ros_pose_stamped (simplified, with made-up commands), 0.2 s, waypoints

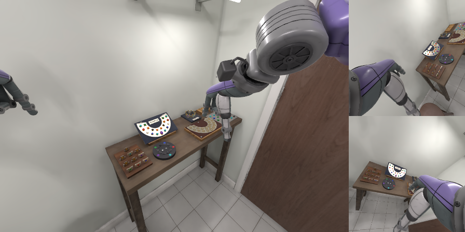R 439 -201 344, 0 0 -100, 100 0 0, 72, tips 15 -12 123, 16 105 124, 6 44 75, -10 40 66. L 445 216 404, 0 0 -100, -100 0 0, 72, tips 15 12 123, 16 -106 124, 6 -44 74, -10 -40 66. Base. Head -14 30. Camera 172 -21 539, 84 -22 -50, -25 -97 0
right_pose: {position: {x: 0.4390, y: -0.2014, z: 0.3440}, orientation: {x: 0.707, y: 0.707, z: 0.000, w: 0.001}}
right_gripper: {position: 0.0719}
right_thumb: {thumb_x: 0.0151, thumb_y: -0.0123, thumb_z: 0.1230}
right_index: {index_x: 0.0156, index_y: 0.1055, index_z: 0.1238}
right_middle: {middle_x: 0.0061, middle_y: 0.0438, middle_z: 0.0747}
right_ring: {ring_x: -0.0100, ring_y: 0.0403, ring_z: 0.0660}
left_pose: {position: {x: 0.4452, y: 0.2156, z: 0.4040}, orientation: {x: 0.707, y: -0.707, z: 0.002, w: 0.000}}
left_gripper: {position: 0.0719}
left_thumb: {thumb_x: 0.0152, thumb_y: 0.0123, thumb_z: 0.1230}
left_index: {index_x: 0.0155, index_y: -0.1055, index_z: 0.1238}
left_middle: {middle_x: 0.0064, middle_y: -0.0436, middle_z: 0.0741}
left_ring: {ring_x: -0.0097, ring_y: -0.0399, ring_z: 0.0660}
base: {forward: 0.0000, left: 0.0000, turn_left: 0.000}
head: {pan: -0.253, tilt: 0.520}

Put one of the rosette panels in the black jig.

right_pose: {position: {x: 0.4402, y: -0.2026, z: 0.3435}, orientation: {x: 0.707, y: 0.707, z: 0.000, w: 0.000}}
right_gripper: {position: 0.0715}
right_thumb: {thumb_x: 0.0149, thumb_y: -0.0120, thumb_z: 0.1231}
right_index: {index_x: 0.0157, index_y: 0.1056, index_z: 0.1242}
right_middle: {middle_x: 0.0060, middle_y: 0.0440, middle_z: 0.0747}
right_ring: {ring_x: -0.0102, ring_y: 0.0400, ring_z: 0.0665}
left_pose: {position: {x: 0.4467, y: 0.2143, z: 0.4039}, orientation: {x: 0.707, y: -0.707, z: 0.001, w: 0.000}}
left_thumb: {thumb_x: 0.0151, thumb_y: 0.0120, thumb_z: 0.1231}
left_index: {index_x: 0.0157, index_y: -0.1057, index_z: 0.1242}
left_middle: {middle_x: 0.0061, middle_y: -0.0436, middle_z: 0.0739}
left_ring: {ring_x: -0.0096, ring_y: -0.0399, ring_z: 0.0659}
base: {forward: 0.0295, left: -0.0281, turn_left: 0.048}
